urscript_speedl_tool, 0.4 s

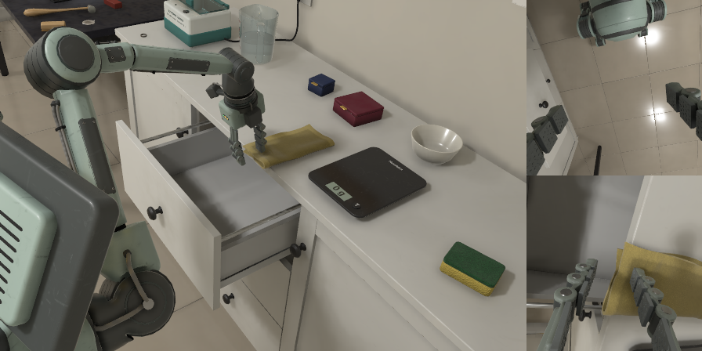R 13 668 943, 16 96 23, 76 -27 59, 45. L -412 449 576, 0 100 0, -82 0 -58, 116. Camera 1490, 4 62 79, 100 -6 0

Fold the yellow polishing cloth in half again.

speedl(in_tool([-0.001, 0.000, -0.004, -0.10, -0.11, 0.06]), a=5) # right
rq_move(156) # right
speedl(in_tool([0.000, 0.000, 0.000, 0.00, 0.00, 0.00]), a=5) # left
rq_move(0) # left
